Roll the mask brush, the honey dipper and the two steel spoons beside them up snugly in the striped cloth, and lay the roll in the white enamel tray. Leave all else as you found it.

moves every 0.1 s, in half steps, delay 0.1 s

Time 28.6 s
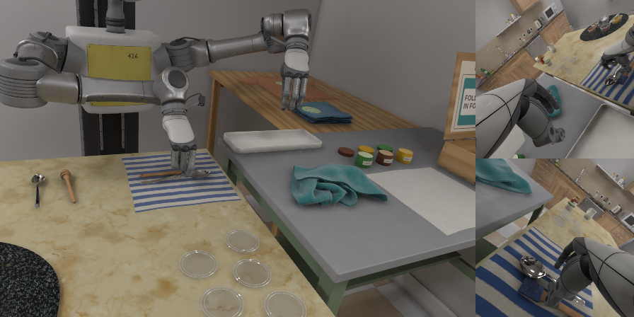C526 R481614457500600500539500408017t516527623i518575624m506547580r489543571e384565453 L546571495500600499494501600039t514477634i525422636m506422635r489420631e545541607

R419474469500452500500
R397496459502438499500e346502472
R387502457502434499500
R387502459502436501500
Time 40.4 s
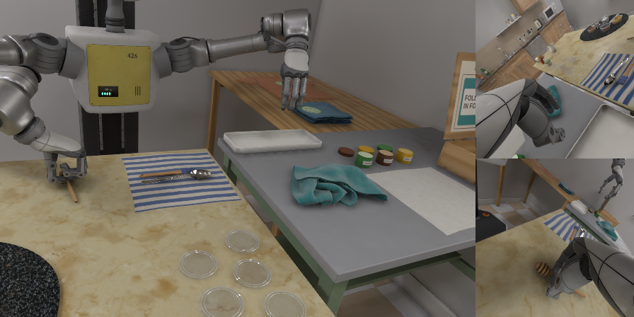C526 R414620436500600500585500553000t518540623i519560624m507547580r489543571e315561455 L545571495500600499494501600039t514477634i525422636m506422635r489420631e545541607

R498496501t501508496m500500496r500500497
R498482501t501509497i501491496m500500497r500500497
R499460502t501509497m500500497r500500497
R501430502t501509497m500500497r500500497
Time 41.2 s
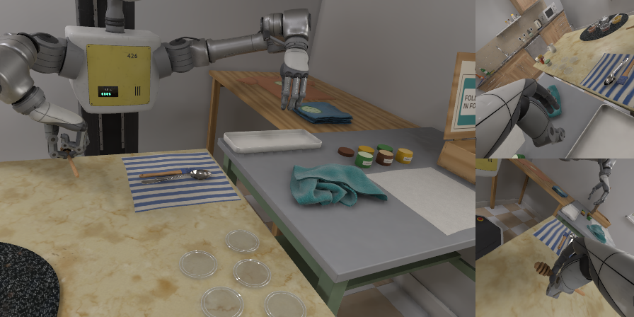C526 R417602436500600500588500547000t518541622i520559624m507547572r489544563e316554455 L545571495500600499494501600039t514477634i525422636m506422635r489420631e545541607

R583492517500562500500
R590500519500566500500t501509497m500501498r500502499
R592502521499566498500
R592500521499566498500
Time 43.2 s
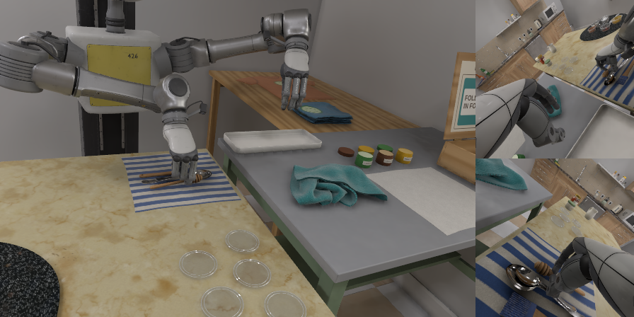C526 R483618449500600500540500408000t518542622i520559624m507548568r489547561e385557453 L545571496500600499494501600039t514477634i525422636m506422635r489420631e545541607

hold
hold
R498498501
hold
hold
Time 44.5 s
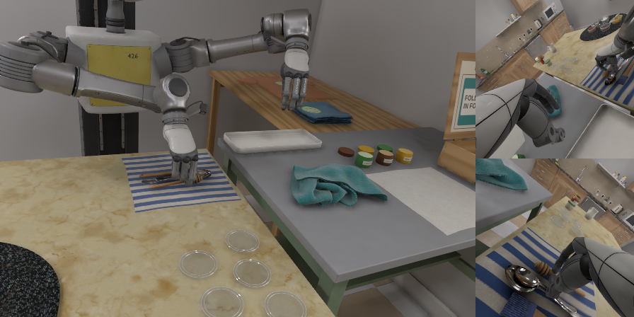C526 R483618449500600500540500408000t518540622i520561624m507548569r489547561e385557453 L545571495500600499494501600039t514477634i525422636m506422635r489420631e545541607

Rt499493499i499507499m500500502r500499502
Rt498489499i498509499m500499506r500499505
Rt498488500m500499508r500497507
Rt498490500i499504500m500500507r500498507
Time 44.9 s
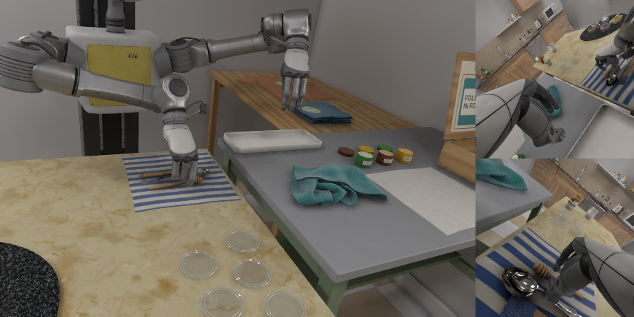C526 R483618449500600500540501408009t517533621i518568623m507547573r489545564e385557453 L545571495500600499494501600039t514477634i525422636m506422635r489420631e545541607

R498500499m500500505r500499505
Rt499497500m500500503r500500503
R498498499t500499501m500500502r500500502
R499496498t500501501
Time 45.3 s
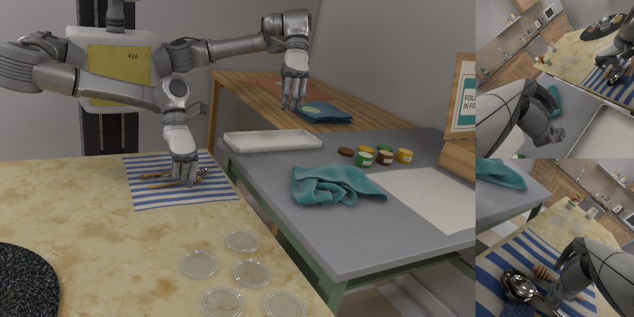C526 R483618449500600500540500408018t516525621i518571624m507547579r489544570e385557453 L545571495500600499494501600039t514477634i525422636m506422635r489420631e545541607

R499494496t500502501
R499490496t501503500
R499482496t501504500
R499472496
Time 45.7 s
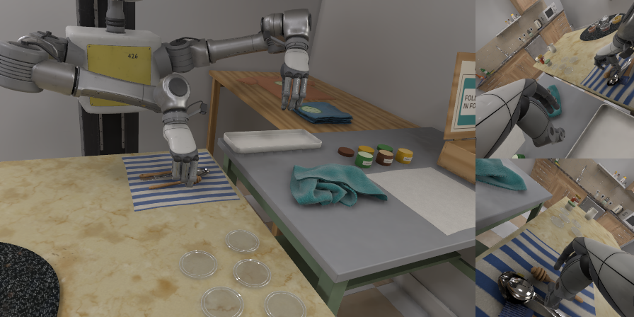C526 R483617448500600500540500408015t516527622i518571624m507547580r489544571e385557453 L545571495500600499494501600039t514477634i525422636m506422635r489420631e545541607

R502452494
R502436492t500501500
R500448494t500501500
R499474498
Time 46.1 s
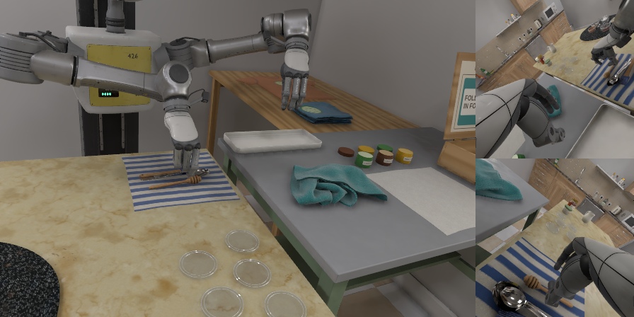C526 R484607446500600500540500408013t516530622i518571624m507547580r489544571e384553454 L545571495500600499494501600039t514477634i525422636m506422635r489420631e545541607

hold
hold
hold
Rt500498502i500503503m499500503
Rt497489509i499515510m499502518r500498510
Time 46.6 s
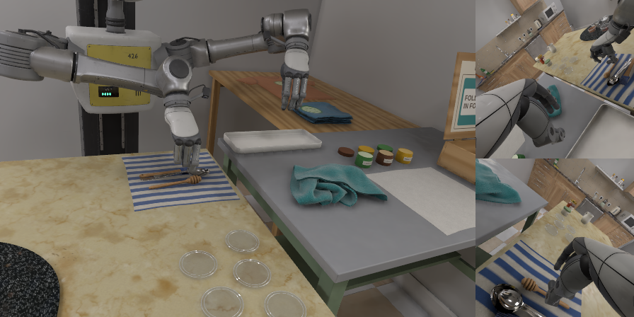C526 R484606446500600500540500408012t516531622i518571624m507547580r489544571e384551454 L545571495500600499494501600039t514477634i525422636m506422635r489420631e545541607

Rt495474512i500528512m498522543r499505535
Rt494466508i505533507m498546548r498540557
Rt495471501i506524501m499555534r497569547
Ri506509500m501540513r500563522
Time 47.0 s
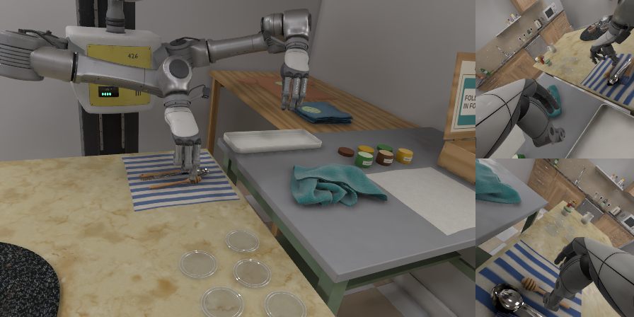C526 R484606446500600500540500408060t511507635i518600636m505566623r488550609e384551454 L545571495500600499494501600039t514477634i525422636m506422635r489420631e545541607

Ri504504499m502521501r502528502
Rm502512500r502510498
Rt500499500
Rt500501501i500500501m500498501r500501499
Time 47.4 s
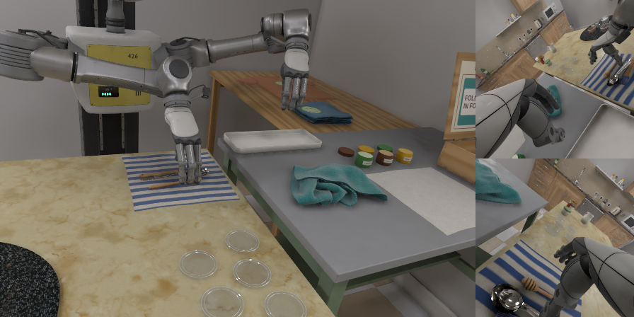C526 R484606446500600500540500408104t509490633i525611635m506609635r488609632e384551454 L545571495500600499494501600039t514477634i525422636m506422635r489420631e545541607

R489498495t501508501i500494501m500492500r500495500 L481508480501494498500
R473500484t502511501i500490501m500489500r500491500e479500492 L452524449501484498500
R461500475t502512500i500491500m500489500r500490500e470500490 L429538425500478500500
R458500472t502510500i500495498m500489500r500489500e461498489 L423540419500478500500
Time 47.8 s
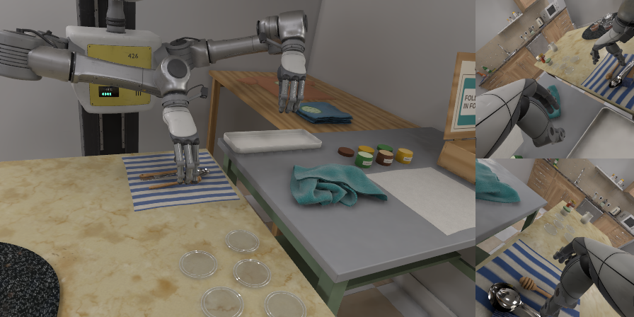C526 R482606445500600500540500408091t510497634i525605637m507604635r489607631e382551454 L542573491500600500489500599039t514477634i525422636m506422635r489420631e546542602

R461500475t502510500i500495499m500489500r500489500 L426540422500478500500
R463498475t502510500i500493500m500489500r500489500 L428538422498476499500
R461500475t502511500i500491500m500489500r500490500 L430542423498476499500
R459500474t502511500i500490500m500489500r500490500 L430548423500476500500e479520397
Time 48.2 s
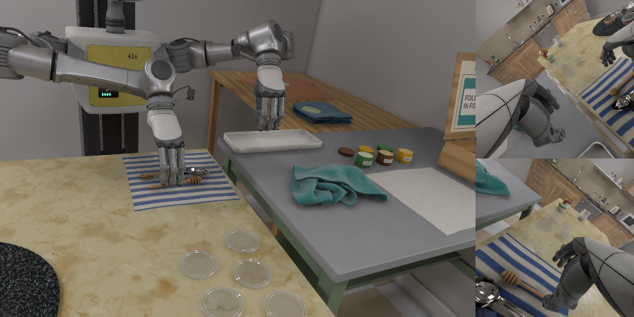C526 R474606439500600500540500408067t512510634i525597636m506590635r489592631e374551451 L527582474500600500472500596039t514477634i525422636m506422635r489420631e545545584

R459500474t502509500i500489500m500495500r500494500 L437556429500482500500
R461500475t500502500i500489500m500496500r500495500 L445568435
R463500475t500502500i500495500r500496500 L454580442
R463500475t500502500i500495500 L457586445
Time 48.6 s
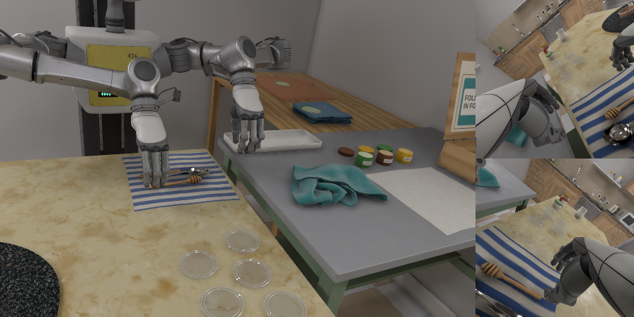C526 R466607434500600500540500408045t514521634i525583636m506580635r489583631e366551450 L514594459500600501460499592039t514477634i525422636m506422635r489420631e541551564

R470500481i500498500m500499500r500498500 L470566459498500499500
Rt500507499i500495499m500497499 L484532481
R496496501t500499500i500499500m500499500
Rt500499500m500501500 L501498504
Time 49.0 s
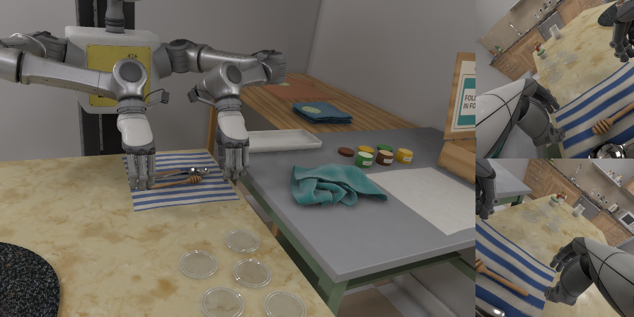C526 R461607429500600500540500408039t514524634i525578635m506578635r489580631e360552449 L508607450500600501460499592039t514477634i525422636m506422635r489420631e537559555

R499498502
Rm500501500
hold
R499500502
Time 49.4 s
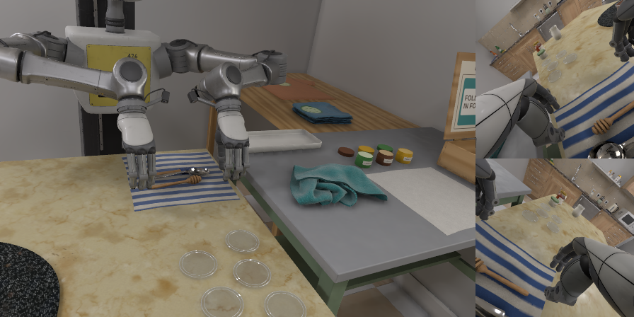C526 R461607430500600500540500408040t514523634i525578636m506579635r489580631e360552449 L508607450500600500461500592039t514477634i525422636m506422635r489420631e537559555

hold
hold
R499502498 L500502500
R505526491500504500500e511514499 L504524487500504500500
R510548486500506500500e521528498 L509548474500506500500
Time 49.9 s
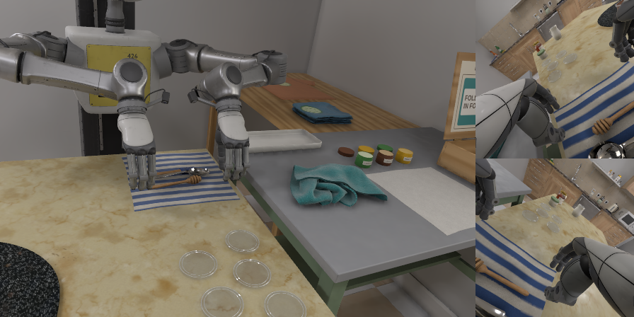C526 R461608429500600500540500408040t514523634i525578636m506579635r489580631e360552449 L508607450500600500461500592039t514477634i525422636m506422635r489420631e537559555

R509552488e519534497 L509554475
R504538495e509524498 L503542488
R498520499 L500520500
hold
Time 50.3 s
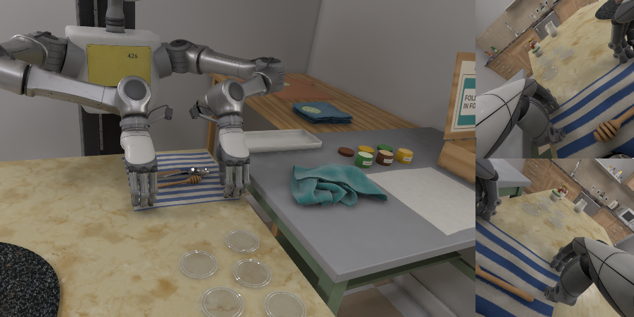C526 R463618427499600501537501407040t514523634i525578636m506579635r489580631e363557448 L510617446500600501463499593039t514477634i525422636m506422635r489420631e536565552

hold
hold
R497502503t500503500i500496500m500497500r500497500 Lt500497500i500504500m500503500r500504500
R496502505t501504500i500495500m500495500r500495500 L496500505t501496500i500505500m500505500r500505500
R496502507i500495500 L496500507t501496500i500505500m500505500r500505500
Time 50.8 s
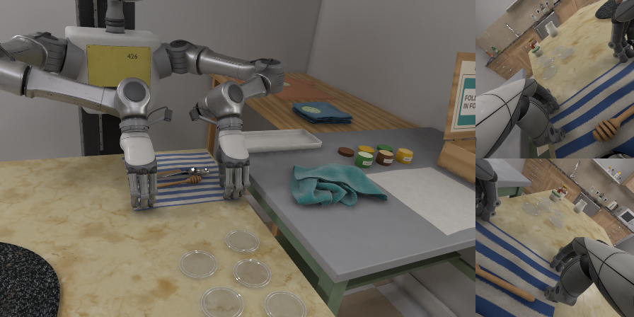C526 R463618427500600500537500407039t514523634i525578636m506578635r489579631e363557448 L510618446500600500463500593038t514477634i525422635m506422635r489421631e536565552

R495502509t500503500i500495500m500495500r500495500 L495500509t501496500i500505500m500505500r500505500
R495504509t500503500i500495500m500495500r500495500 L497500510i500505500m500505500r500505500
R495502509i500495500r500495500 L497500510t500497500i500505500m500505500r500505500
R495502509t500503500i500495500m500495500r500495500 L496500507t500497500i500505500m500505500r500505500
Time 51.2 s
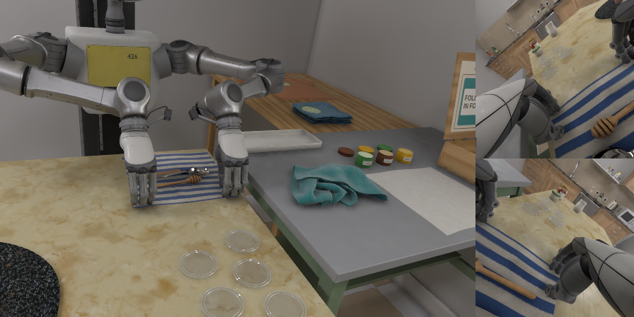C526 R462618428500600500537500407028t515527634i525571635m506571635r489572631e363557448 L509618447500600500463500593027t515472634i525429636m506429635r489428631e537565553

R495502509t500503500i500495500m500495500r500495500 L496500507t501497500i500505500m500505500r500505500
R495504509t501503500i500495500r500495500 L496502507t501496500i500505500m500505500r500505500
R495502509t501504500i500495500m500496500r500495500 L495502509i500505500m500505500r500505500
R495502509i500495500m500496500r500495500 L495502509t501496500i500505500m500505500r500505500
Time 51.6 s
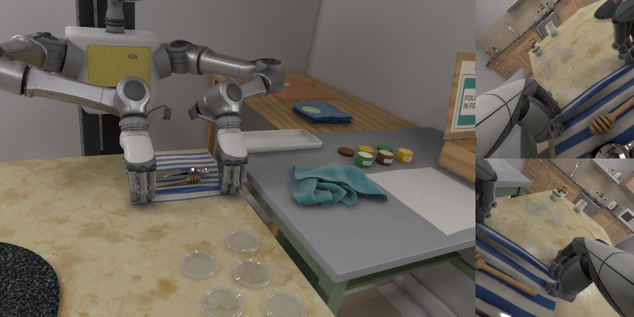C526 R462618430500600500537500407019t515531634i525565635m506566635r489566631e362557448 L509618449500600500463500593017t515468634i525435636m506435635r489434631e538565554

R495504509t501504500i500495500m500496500r500495500 L496504507t501496500i500505500m500505500r500505500
R495504509t501504500i500495500m500496500r500495500 L496504507i500505500m500505500r500505500
R495502509i500495500m500496500r500495500 L496506507t501496500i500505500m500505500r500505500
Rt500503500i500496500m500496500r500495500 L496506507i500505500m500505500r500505500
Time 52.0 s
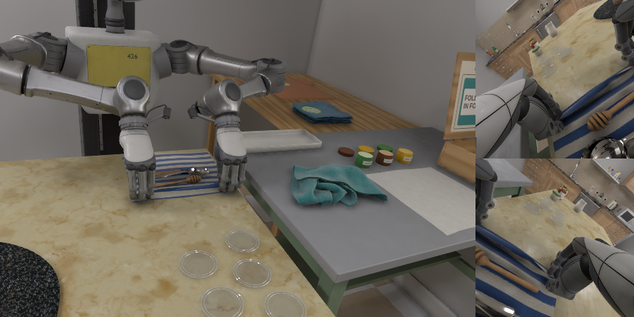C526 R461618431500600500537500407008t516536634i525558635m506561635r489560631e362557448 L508618450500600500463500593006t516464634i525442635m506442635r489441632e538566555

Rt500503501i500496500m500496501r500495500 Lt501496500i500505499m500505500r500506500
Rt501504500i500496499m500496500r500495500 Lt501496500i500504499m500504500r500505500
R498504501t501505500m500495500r500496500 L499506502
Rt501506500i500497499m500495500 Lt500499500i499500500m500501500
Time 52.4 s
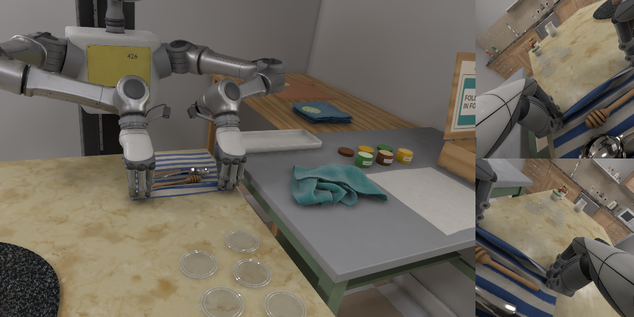C526 R461618432500600500537500407001t516538635i525554635m506556636r489554632e362557448 L508618451500600500463500593000t517461634i525447635m506447635r489447632e538566555

Rt501504499i499499500m500499499 Lt501492498i499504499m500503499
R499504502t501512496i498494498m500497498 Lt501485495i498508497m500505498
Rt502520493i497489496m499494497 Lt502480493i497511496m499506497
Rt502522492i497489495m499493497 Lt502480493m499506497
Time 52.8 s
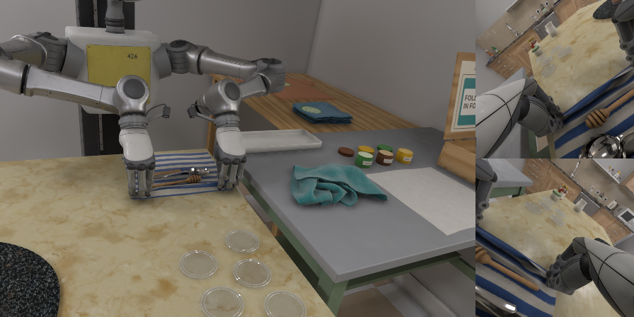C526 R461617432500600500537500407000t517539635i525553635m507554635r489551631e362557448 L508618451500600500463500593000t517460634i525447635m507448635r489449632e538566555

Rt502522492 Lt502480493
Rt502521492 Lt502481493i498511495
Rt502520492 Lt502481493
R498500501t502520492 L499504502t502481493m500506497
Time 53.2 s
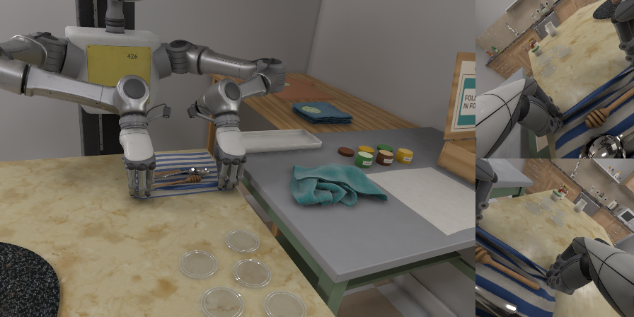C526 R461617432500600500537500407000t517541634i525553635m506553635r489551631e362557448 L508618451500600500463500593000t517460634i524447635m506448635r489449632e538566555

R497492503t502520492 L499494504t502481493
R496482507t502520493 L498482506t502481493
R495466511t502520493 L495464509t502481493
R492462512t502520492 L495460511t502481493
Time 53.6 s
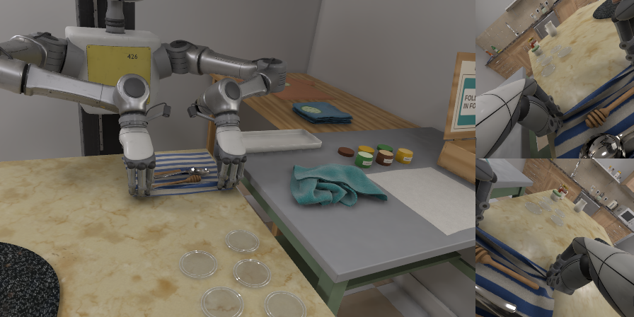C526 R461616432500600500537501407000t517541634i525553635m506553635r489551631e361556448 L508617451500600500463500593000t517459634i525446635m506448635r489449632e538565556

Rt502519492 Lt502481493
R498494501t502519492 Lt502481493
Rt502519493 L500500500t502481493
Rt502519493 Lt502481493
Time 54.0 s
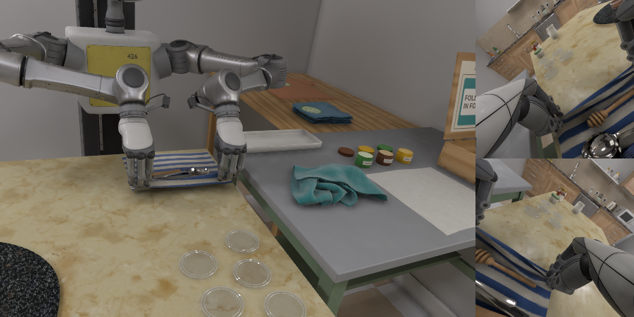C526 R460612434500600500537500407000t517542634i525553635m506553635r489551631e360554449 L507612452500600500463500593000t517459634i525446635m506448635r489449632e539562557

Rt502519493 Lt502481493
Rt502519493 Lt502481493
R498496501t502519493 Lt502481493
Rt502519493 Lt502481493
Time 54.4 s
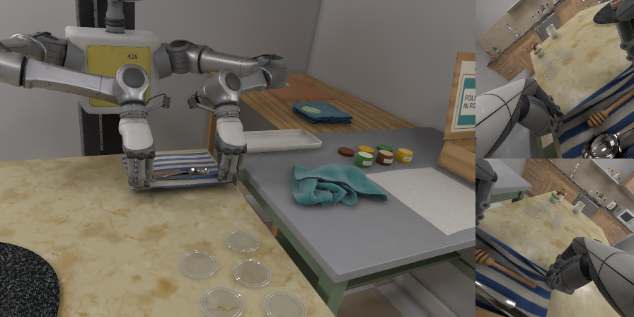C526 R460612433500600500537500407000t517542634i525553635m506553635r489551631e361554449 L507612452500600500463500593000t517459634i525446635m506448635r489449632e539562557

Rt502519493 Lt502481493
Rt502519493 Lt502481493
Rt502519493 Lt502481493
Rt502519493 L498498501t502482493
R496508493t502519493 L494506492t502482493
R492518483t502519493 L490512483t502482493
R491512487t502519492 L489506487t502482493
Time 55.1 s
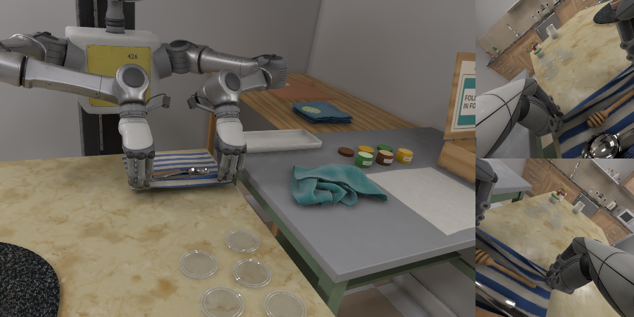C526 R460612433500600500537500407000t517542634i525554635m506553635r489551631e360554449 L507612452500600500463500593000t517459634i525446635m506448635r489449632e538563556

R492494500t502519492 L491492502t502482493
R491474518t502519493 L490472520t502482493
R490462530t502519493e495476503 L489462532t502482493
R484464541t502519493e491472504 L484464541t502482493
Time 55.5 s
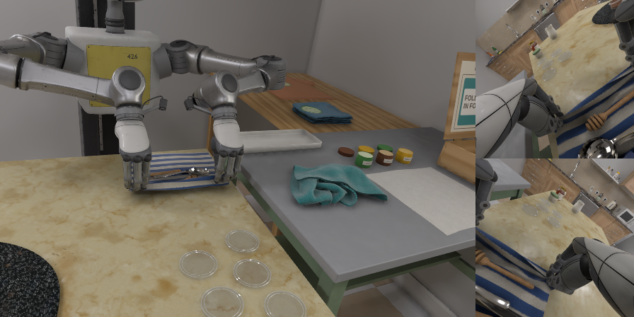C526 R458613431500600500537500407000t517542634i525553635m506553635r489551631e359554449 L505613450500600500463500593000t517459634i526446635m506448635r489449632e538562555

R480472549t502519493 L480474549t502482493
R476490556t502519493 L479490554t502482493
R478500558t502519493 L476502556t502482493e513496528
R477512554t502519493 L476514556t502482493e513498528
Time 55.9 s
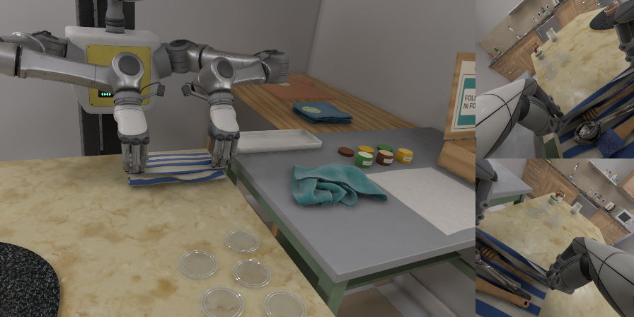C526 R455606442500600500537500407000t517542634i525554635m506553635r489551631e356549449 L502606461500600499463501593000t517459634i526446635m506448635r489449632e540559561

R478518550t502519493 L480518550t502482493
R482522543t502519493 L482522543t502482493
R486522538t502519493 L486522538t502482493
R487524534t502519493 L487522532t502482493
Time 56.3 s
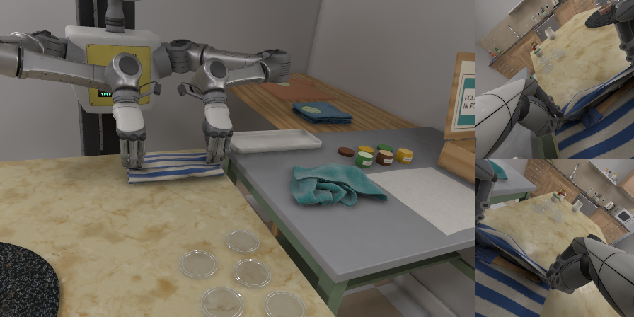C526 R451610452500600500537500407000t517542634i525554635m506553635r489551631e355551449 L498610471500600499463501593000t517459634i526446635m506448635r489449632e543560567

R488522530t502519493i497488495 L488520528t502482493
R491512518t502519493 L491514518t502482493
Rt502519493 Lt502482493
R498500501t502518493 Lt502482493
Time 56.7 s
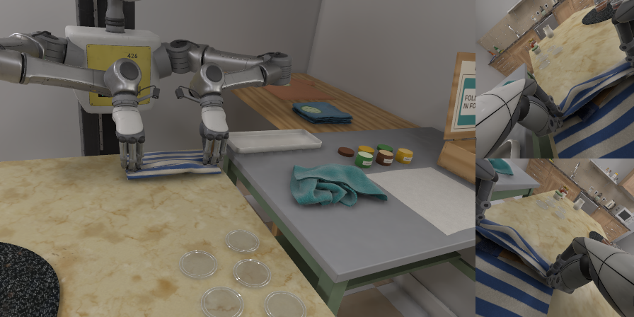C526 R448614458500600500537500407000t517543634i525554636m506553635r489551631e356553448 L495614476500600500463500593000t517459634i525447635m506448635r489449632e544562569

Rt502518493 Lt502482493
Rt502518493 Lt502482493
Rt502519493 Lt502482493
Rt501516494i498490496m500496498r500502500 Lt501484494i497509496m500504497r500498500
Rt500503497i500502499m501507499r500511501 Lt500496498i499497500m500493500r499489501
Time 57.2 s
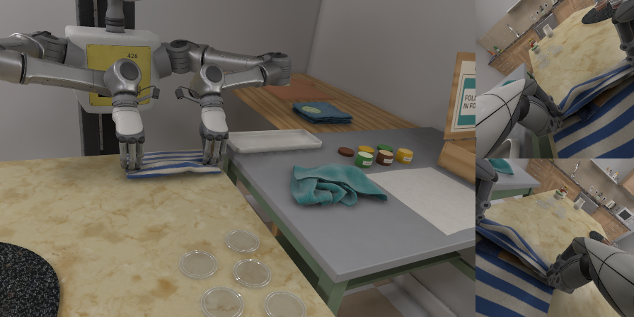C526 R448614458500600500537500407000t517543634i525554636m506553635r489551631e356553448 L495614476500600500463500593000t517459634i525447635m506448635r489449632e544562569

Rt498488500i500516501m501515500r500522501 L499500504t498511500i500483501m500483501r500475502
Rt497481500i501521500m500518500r500526501 Lt497518500i500480500m500478500r500473501
Rt497480501i500518500m500514500r500516499 L499498502t497519501i499481500m500484500r500484499
Rt498490500i500511499m500512500 Lt498510500i499483498m500489499r500495498
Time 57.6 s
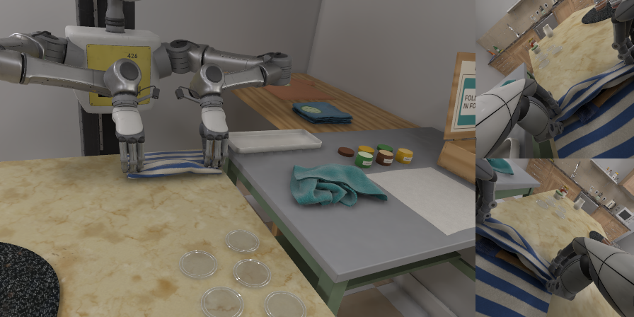C526 R448614458500600500537500407024t515530634i525571636m507569635r489575633e356553448 L495614477500600500463500593024t515471634i525431635m507429635r489423633e544562569

Li499487498m500495500
Rm500504501 Li500491499
Li501500501
L498498501i501505501
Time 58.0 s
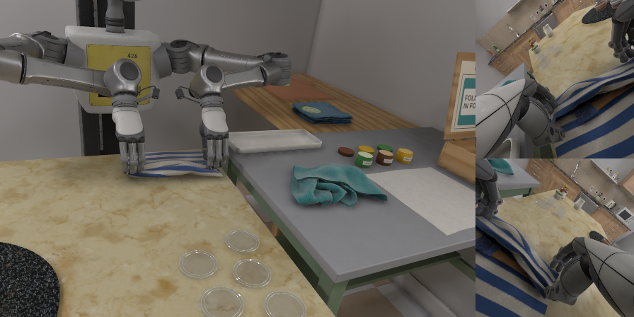C526 R448614458500600500537500407038t514523634i525578635m507578635r489578631e356553448 L495614477500600500463500593042t514477634i524416634m507422635r489422631e544562569

Lt500499500i501506501
Li500505501
hold
hold
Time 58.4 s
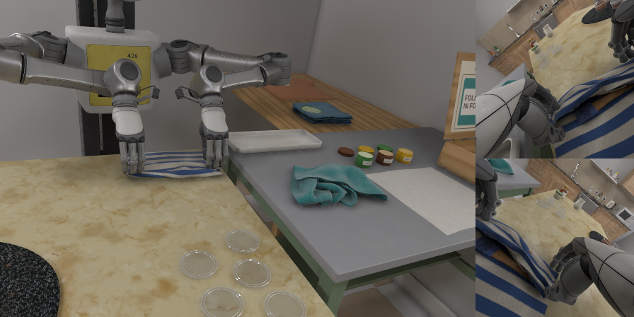C526 R448614458500600500537500407038t514523634i525578635m507578636r489578631e356553448 L495614477500600500463500593038t514476634i525422635m507422635r489422631e544562569

R497498503
L497498503
R496496505 L496496505
R498494506 L496492505
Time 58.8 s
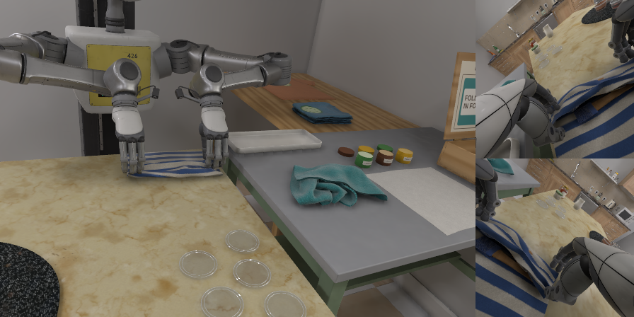C526 R448614458500600500537500407038t514523634i525578635m507578636r489578631e356553448 L495614477500600500463500593037t514476634i525424636m507422635r489422631e544562569

R498486506 L498486506i500499500
R496478505 L498478506
R496468505 L496468505
R496458505e498470506 L496460505
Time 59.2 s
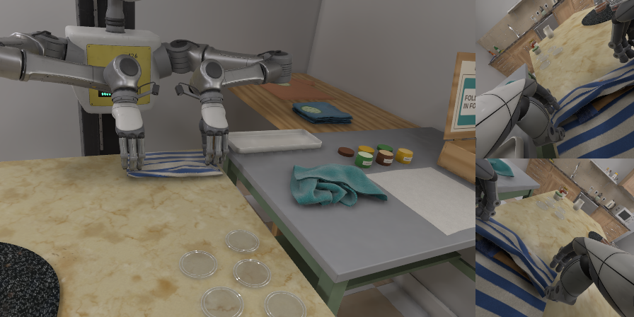C526 R448611459500600500537500407038t514523634i525578635m507578636r489578631e355552449 L495611478500600500463500593037t514476634i525423636m507422635r489422631e544561570

R495462511500490500500 L493462509500512500500
R492478523500466500500 L488478522500536500500
R490494530500446500500 L486494529500554500500
R489500532500438500500 L485500533500560500500e512492553
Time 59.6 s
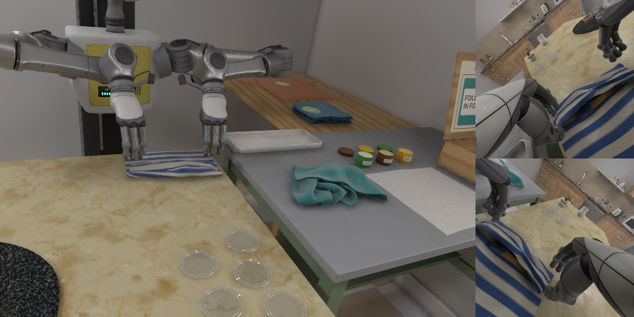C526 R447605462500600500551500414038t514523634i525578635m507578636r489578631e352547449 L493606481500600500478500598037t514476634i525423636m507422635r489422631e545557573

R489502534501436498500 L485502533500562500500e508486548
R489502534501436498500 L483500533500562500500
R489502534501436498500e451502505 L483500533499562502500
R489502534502438501500e459498505 L483502533499562502500
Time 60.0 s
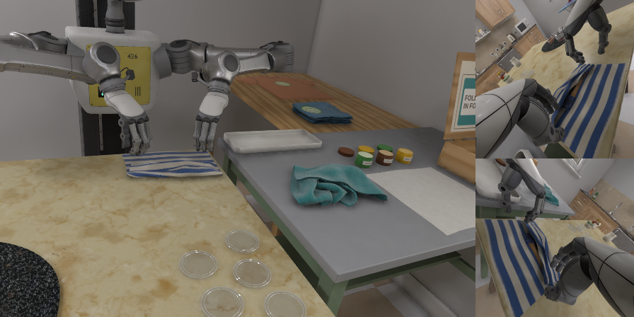C526 R445606469500600499584500445038t514523634i525578635m507578636r489578631e341550450 L490606487501600500522500598037t514476634i525423636m507422635r489422631e547554584

R489502534502436501500e465496507 L485502533500562500500
R489502534502436499500 L485502533500562500500
R489500532502436499500 L483500533502562501500
R489500532501438498500 L483500533502562501500
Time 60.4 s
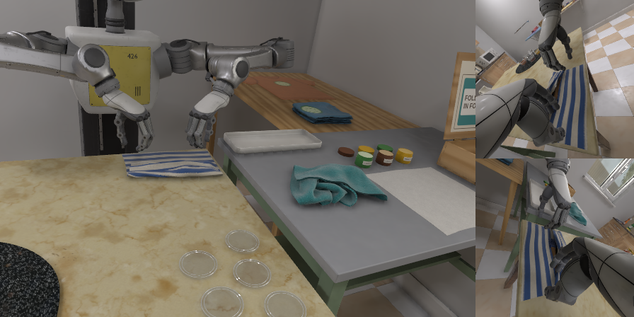C526 R443607476500600500599500487038t514523634i525578635m507578636r489578631e334548451 L487607494501600499562500579037t514476634i525423636m507422635r489422631e547552589

R490502535500438500500 L483500533502562501500
R489502534502436501500 L483502533502562501500
R492500529502448501500 L486502527501552502500
R496498515502472499500 L491500516501530502500
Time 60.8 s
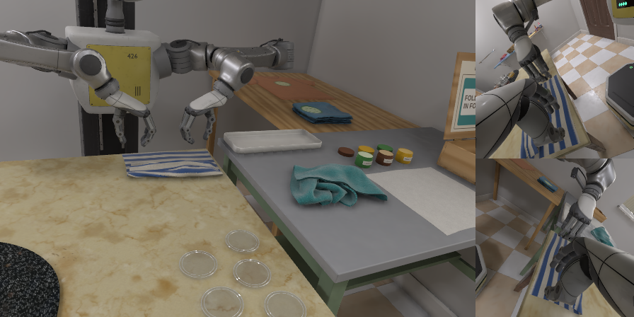C526 R441607482500600500595500532038t514523634i525578635m507578636r489578631e332546452 L484607500501600499589500545037t514476634i525423636m507422635r489422631e547553587

hold
hold
hold
hold
hold
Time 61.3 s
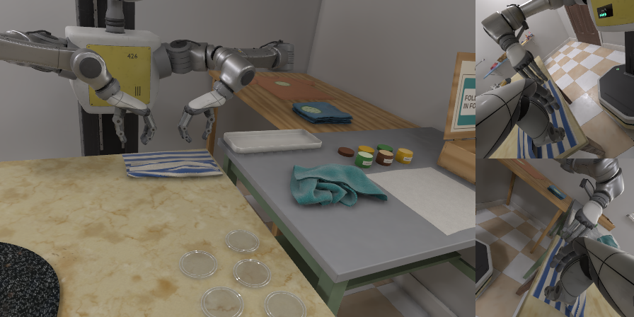C526 R441607483500600501592500538038t514523634i525578635m507578636r489578631e333546452 L483607501500600500593500538037t514476634i525423636m507422635r489422631e547554586

R499502502 L500500500
hold
hold
hold
R503526503498504499500 L505526497501504498500
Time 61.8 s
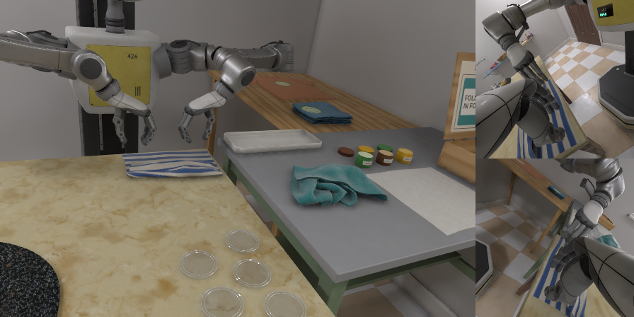C526 R441607483500600501592500538038t514523634i525578635m507578636r489578631e333546452 L484607501500600500592500538037t514476634i525423636m507422635r489422631e547555586

R509552505498506499500 L510552494501506498500
R507556504500504500500e517532490 L510556494500506500500
R504538501500502500500 L505538497
R499518504 L499518502
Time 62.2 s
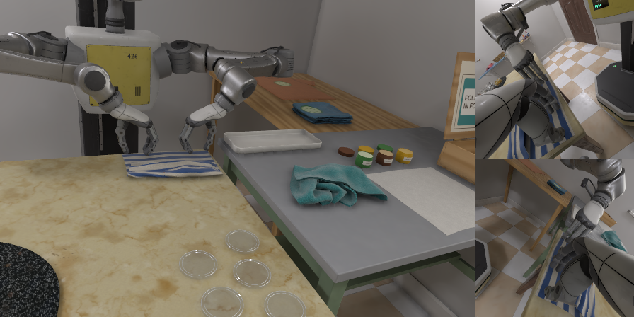C526 R442616484500600500593500536038t514523634i525578635m507578636r489578631e335551450 L486616500500600501594500535037t514476634i525423636m507422635r489422631e548559584

hold
R498502501
Li500499500
Rt500502500i500499500m500498500r500498500 Li500502500m500502500r500502500
R500502500t501505500i500496500m500495500r500495500 L496502501t501496500i500505500m500505500r500505500
R501502502 L494504500r500505500
